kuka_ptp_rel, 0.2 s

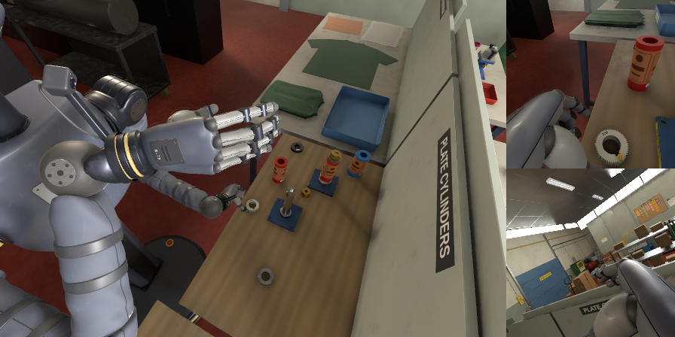R joints 74 6 -44 126 16 -81 111, 455 114 699, 32 93 -18, 89 -23 38, 96, tips 15 -12 123, 21 106 124, 4 106 125, -13 107 122, -28 104 102. L joints -13 1 -11 109 -50 -96 135, 376 321 68, 49 26 -83, 47 -88 0, 56, tips 15 2 124, 15 -96 125, 6 -44 74, -10 -40 66, -21 -39 59. Torso joints 834. Base. Camera 569 -141 918, -20 58 -79, 94 35 2

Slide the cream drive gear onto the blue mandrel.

R: PTP_REL {A1 -0.06, A2 0.09, A3 0.04, A4 0.26, A5 0.00, A6 -0.11, A7 0.04}
L: PTP_REL {A1 -0.20, A2 0.45, A3 -0.49, A4 -0.37, A5 0.17, A6 -0.01, A7 1.03}
L: GRIP(56.2)
